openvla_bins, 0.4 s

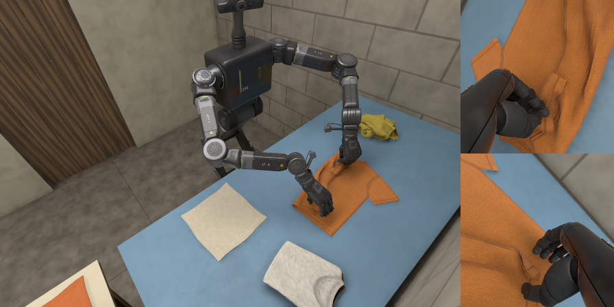R 355 209 1007, 11 73 68, 76 37 -53, 47, tips 15 16 124, 21 77 126, 4 78 125, -13 78 122, -27 80 109. L 509 30 1150, 2 45 89, -22 -87 44, 0, tips 11 -48 121, 23 -46 124, 3 -53 127, -12 -51 122, -28 -53 109. Base. Camera 1712, -9 -72 -69

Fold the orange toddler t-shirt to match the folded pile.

129 131 131 128 132 132 123 128 128 128 128 128 128 128 128 128 128 128 128 128 128 128 128 128 128 122 128 127 0 128 128 128 128 128 128 127 127 128 128 128 128 128 128 128 128 128 128
